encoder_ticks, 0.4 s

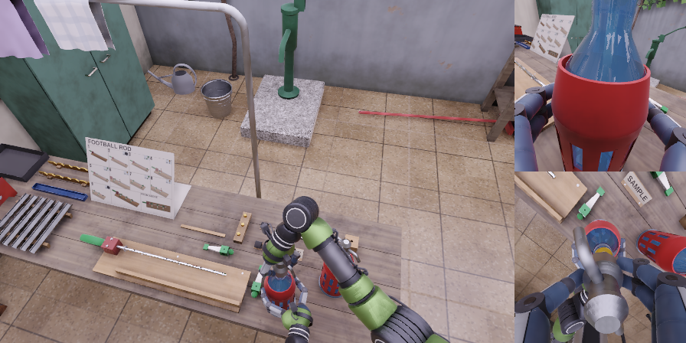R joints -27 59 58 40 -107 112, 653 139 307, 1 -2 -100, 35 -94 2, 35, tips 0 -25 144, 12 27 146, -12 27 146. L joints -9 -5 100 59 -24 37, 658 135 150, 97 18 -17, 18 -98 0, 94, tips 0 55 145, 12 -56 146, -12 -56 146. Torso joints 630. Base. Camera 258 242 1217, 64 -10 -76, -22 -97 -5
1745,2721,2706,2508,828,3322,35,0,-25,144,12,27,146,-12,27,146,1941,1994,3184,2717,1778,2470,94,0,55,145,12,-56,146,-12,-56,146,630,0,0,2048

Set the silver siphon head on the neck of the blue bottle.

1747,2720,2687,2505,842,3306,20,0,3,132,12,3,137,-12,2,137,1941,1994,3182,2717,1777,2471,79,0,18,141,12,-26,145,-12,-26,144,630,0,0,2048
